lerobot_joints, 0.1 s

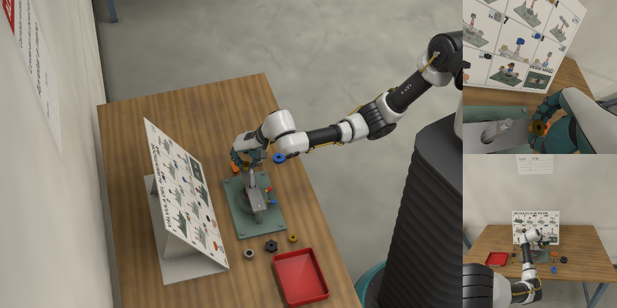R joints 16 21 90 -7 -81 48, 492 -437 112, -1 0 -100, 65 -76 0, 18, tips 16 30 124, 23 63 125, 7 64 124, -10 40 59, -21 40 54. Torso joints 447. Base. Camera 1062 681 1562, -28 -61 -74, -88 48 -5
{"j1.pos": 15.6, "j2.pos": 20.7, "j3.pos": 89.6, "j4.pos": -7.2, "j5.pos": -80.7, "j6.pos": 47.8, "grip.pos": 19, "thumb_x.pos": 15.7, "thumb_y.pos": 30.0, "thumb_z.pos": 123.8, "index_x.pos": 22.9, "index_y.pos": 63.3, "index_z.pos": 124.6, "middle_x.pos": 6.7, "middle_y.pos": 63.6, "middle_z.pos": 124.1, "ring_x.pos": -9.7, "ring_y.pos": 40.0, "ring_z.pos": 58.9, "little_x.pos": -21.2, "little_y.pos": 39.8, "little_z.pos": 53.7, "t1.pos": 446.5, "forward.pos": 0.0, "left.pos": 0.0, "turn_left.pos": 0.0}

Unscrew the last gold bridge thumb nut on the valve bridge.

{"j1.pos": 10.0, "j2.pos": 30.6, "j3.pos": 95.0, "j4.pos": 16.2, "j5.pos": -69.9, "j6.pos": 23.9, "grip.pos": 3, "thumb_x.pos": 16.9, "thumb_y.pos": 58.0, "thumb_z.pos": 112.8, "index_x.pos": 21.2, "index_y.pos": 50.7, "index_z.pos": 120.5, "middle_x.pos": 5.8, "middle_y.pos": 52.3, "middle_z.pos": 119.2, "ring_x.pos": -9.7, "ring_y.pos": 40.6, "ring_z.pos": 57.7, "little_x.pos": -21.1, "little_y.pos": 40.8, "little_z.pos": 52.5, "t1.pos": 446.5, "forward.pos": 0.0, "left.pos": 0.1, "turn_left.pos": 0.0}
